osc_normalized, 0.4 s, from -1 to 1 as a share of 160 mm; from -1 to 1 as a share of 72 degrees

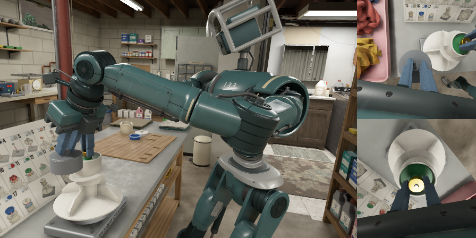R 572 -19 239, 0 0 -100, -35 94 -1, 27. L 622 153 316, 31 -38 -87, -78 -62 0, 14. Base. Camera 591 702 507, -40 -89 -22, -92 40 5

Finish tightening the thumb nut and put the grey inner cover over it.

[0.002, -0.004, -0.001, -0.001, 0.000, -0.237, 1.00, 0.000, 0.000, 0.000, 0.000, 0.000, 0.000, 1.00, 0.000, 0.000, 0.000]
